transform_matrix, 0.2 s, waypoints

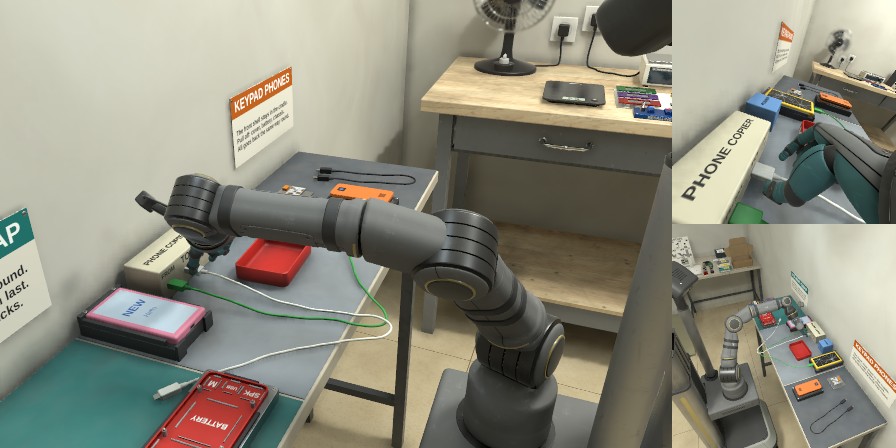R 533 67 895, 47 -6 -88, -18 -98 -3, 20, tips 11 17 104, 13 62 106, 6 38 58. Base. Camera 68 742 1377, 31 -83 -46, -94 -35 0
matrix: 0.866 -0.178 0.467 0.533 -0.170 -0.984 -0.060 0.067 0.470 -0.027 -0.882 0.895; gripper: 0.020; thumb: 0.011 0.017 0.104; index: 0.013 0.062 0.106; middle: 0.006 0.038 0.058
base: 0.000 0.000 0.000

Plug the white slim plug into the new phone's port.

matrix: 0.867 -0.179 0.466 0.532 -0.170 -0.984 -0.060 0.067 0.469 -0.027 -0.883 0.896; thumb: 0.012 0.017 0.104; index: 0.013 0.063 0.106; middle: 0.005 0.037 0.062
